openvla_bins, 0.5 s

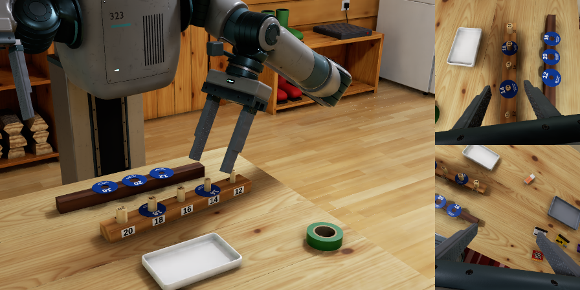R -380 -47 928, 21 98 2, -64 15 -75, 128. L -12 29 1058, -34 94 2, -73 -28 63, 72. Camera 534, 1 -92 -40

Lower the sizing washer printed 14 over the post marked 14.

128 128 128 128 128 128 255 144 86 129 128 128 128 143
